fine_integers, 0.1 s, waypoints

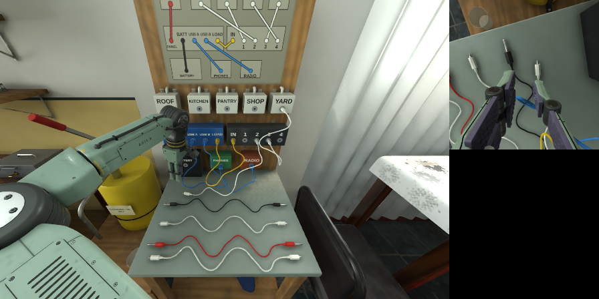R 707 191 162, 3 14 -99, 96 -26 0, 23. Base. Head 0 33. Camera 245 0 578, 84 0 -54, 0 -100 0
70660,19142,16241,-24229,-18495,-1661,2269,0,0,0,0,5700

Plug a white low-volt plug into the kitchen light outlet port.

73366,17106,10179,-23365,-19327,-1939,2269,-6,-13,-8,153,5701
